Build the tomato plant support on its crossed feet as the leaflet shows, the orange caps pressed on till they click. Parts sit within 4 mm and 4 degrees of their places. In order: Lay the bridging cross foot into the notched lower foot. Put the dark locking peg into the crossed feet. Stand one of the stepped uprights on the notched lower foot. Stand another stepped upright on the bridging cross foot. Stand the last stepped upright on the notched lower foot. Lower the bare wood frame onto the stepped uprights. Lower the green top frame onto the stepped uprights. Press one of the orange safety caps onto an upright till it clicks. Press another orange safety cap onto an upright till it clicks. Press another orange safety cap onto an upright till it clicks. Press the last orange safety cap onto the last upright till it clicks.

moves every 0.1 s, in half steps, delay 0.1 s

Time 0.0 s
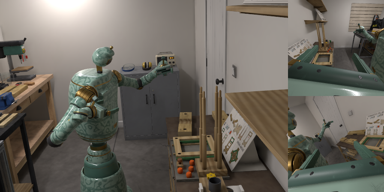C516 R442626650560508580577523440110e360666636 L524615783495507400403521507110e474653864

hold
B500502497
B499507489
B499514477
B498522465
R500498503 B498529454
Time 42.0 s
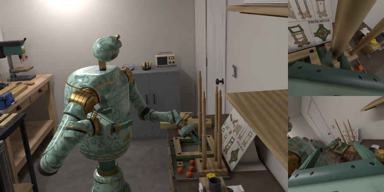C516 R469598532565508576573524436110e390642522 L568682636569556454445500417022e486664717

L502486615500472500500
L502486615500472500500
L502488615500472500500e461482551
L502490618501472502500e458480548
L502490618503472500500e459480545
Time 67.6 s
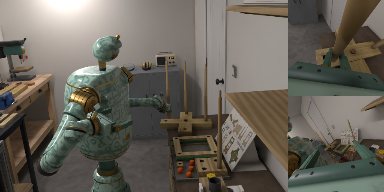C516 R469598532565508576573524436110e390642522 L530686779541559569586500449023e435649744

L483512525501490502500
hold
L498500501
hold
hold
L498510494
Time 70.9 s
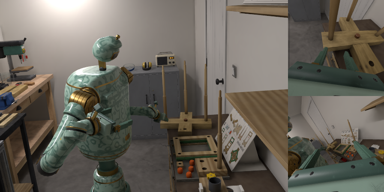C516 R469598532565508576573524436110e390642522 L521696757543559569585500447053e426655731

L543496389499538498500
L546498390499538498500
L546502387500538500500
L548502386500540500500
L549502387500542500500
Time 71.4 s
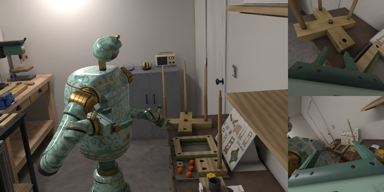C516 R469598532565508576573524436110e390642522 L531695727563558552563500423053e431659730

L549504387498542501500
L548504390498540501500
L547504389499540498500
L548506386499542498500
L546506387500542500500
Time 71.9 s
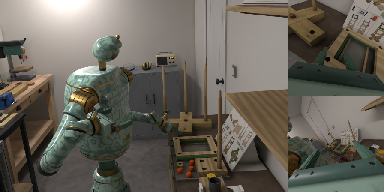C516 R469598532565508576573524436110e390642522 L543696698577558527532501405053e445663729

L547504389500542500500e567514483
L545502385498542501500
L542502385498540501500
L541502386499540498500
L541504386499542498500
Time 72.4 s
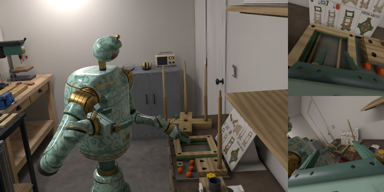C516 R469598532565508576573524436110e390642522 L555697668581558498497501400053e463667723

L541504386498542501500
L541502386498540501500
L541502386498540501500
L539502387500542500500
L537502391500540500500e579478455
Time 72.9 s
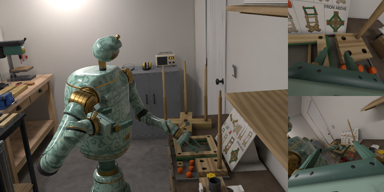C516 R469598532565508576573524436110e390642522 L566698638575558469462500407053e484666715

L533502399500538500500e572474452
L525500419498530501500e559476462
L518500447498520501500
L511500475501510502500
L504498492500504500500
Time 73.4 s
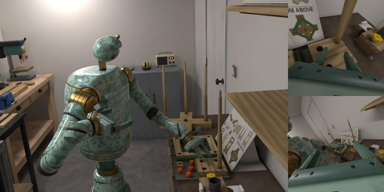C516 R469599532565508576573524436110e390642522 L573698614564558449438500422053e501661704

hold
hold
hold
L519506486
L540514470
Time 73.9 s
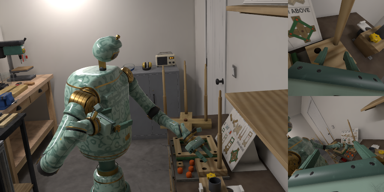C516 R469598532565508576573524436110e390642522 L574698613563558448436500423053e502660703

L552518462
L550516461
L542510466
L529506476
L515502489
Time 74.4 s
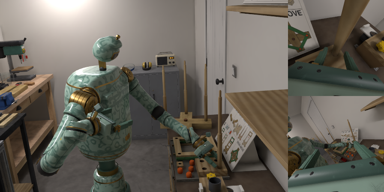C516 R469599532565508576573524436110e390642522 L586702604563558448436500423053e509656690

hold
L500498500
L500500500501500502460
L500500500501500502460
L500500500500500500462
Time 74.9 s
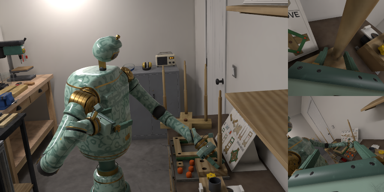C516 R469598532565508576573524436110e390642522 L588702603563559448436500423024e511654687

L498500501
L498496501
L500474500
L500448500e505494514
L500430503e509492519
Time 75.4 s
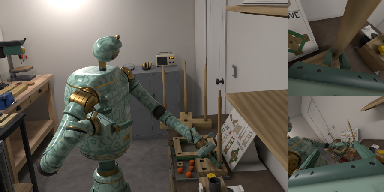C516 R469599532565508576573524436110e390642522 L588699603563558448437500423022e511654689

L497426512500498500500e508494524
L493434545500488500500
L487446581500478500500
L481460606499472498500
L478472615500468500500
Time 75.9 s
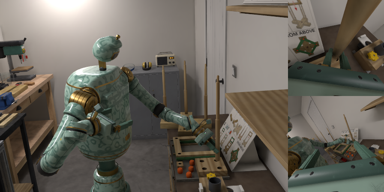C516 R469599532565508576573524436110e390642522 L586683612566559453443500418022e510654698

L479482617500466500500e452524563
L479486617502466499500e448520558
L477488618502466499500e448514558
L476490619500466500500e450508557
L477492621500466500500e451506555
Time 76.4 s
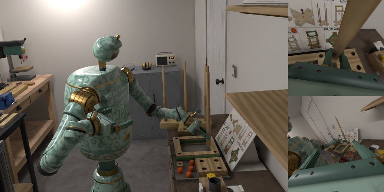C516 R469598532565508576573524436110e390642522 L580678642577558474468500405022e498659715

L475494622503466500500e450502554
L474498621503466500500e449498552
L474504621500466500500e449494552
L476510619500468500500e449490552
L479516620503470500500e448486551
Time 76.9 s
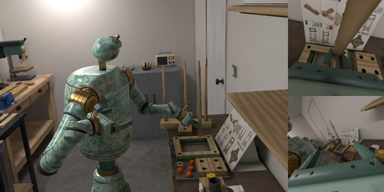C516 R469599532565508576573524436110e390642522 L573677673581558497497499400022e485659730

L479520620503470500500
L477520621500468500500
L477520621500468500500
L476520619503470500500
L476522619503470500500
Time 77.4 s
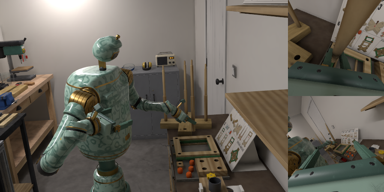C516 R469598532565508576573524436110e390642522 L567681704579558519524499403022e471653744

L476524619503468500500
L475526618501470502500e457484519
L476526609501472502500
L480524584500478500500
L487522557502484499500
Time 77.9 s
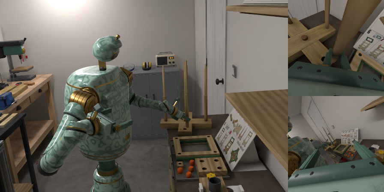C516 R469598532565508576573524436110e390642522 L561686733571559538547500412022e461647751

L494514529
hold
hold
L498500501
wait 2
L494510499
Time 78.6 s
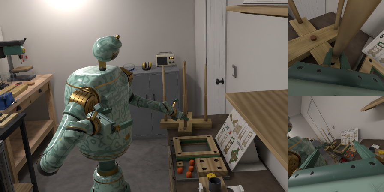C516 R469598532565508576573524436110e390642522 L559689741569558544553500415022e458647751

L490518497498500501500
L490522497
L496518498
L499516498
L500514500
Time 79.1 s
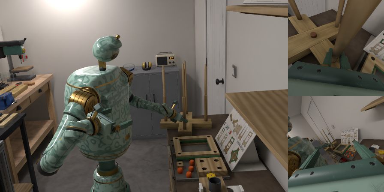C516 R469598532565508576573524436110e390642522 L558694741569559543553500415022e457648751

L498508501
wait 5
L497498500
hold
hold
L499516498
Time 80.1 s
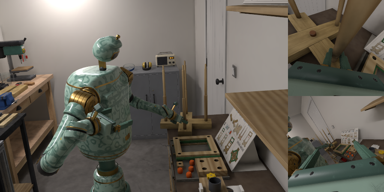C516 R469598532565508576573524436110e390642522 L558696741569558543553500415022e457648750

L499532498
L497536500
L498530501500500500530
L497520500
hold
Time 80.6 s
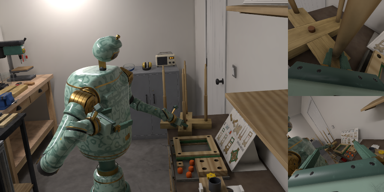C516 R469598532565508576573524436110e390642522 L558702741569558543553500415027e458650748

hold
L498498497
L481494487
L459490475
L444482467
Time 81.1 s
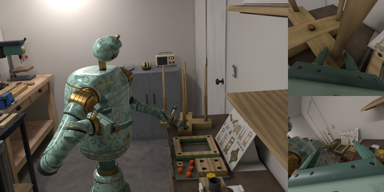C516 R469598532565508576573524436110e390642522 L556703739569558543553500415052e456651748

L442474461500500500510
L456470443500506500500
L475468422502516499500
L498470405502524499500
L515476395500528497500
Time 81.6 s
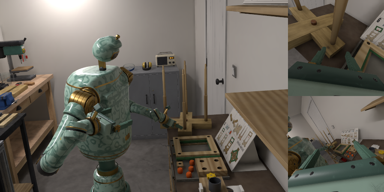C516 R469598532565508576573524436110e390642522 L544696723572558538547500411062e448652745

L527482391500532497500
L530484392500534497500
L531484390500534497500
L531486390499534498500
L534486391499534498500
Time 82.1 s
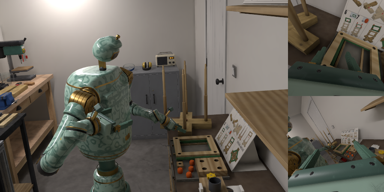C516 R469598532565508576573524436110e390642522 L550691697581556519523500403062e457657740

L534486391499536498500
L533486389499536498500
L531488390499536498500
L533492389498536497500
L534496391498534497500
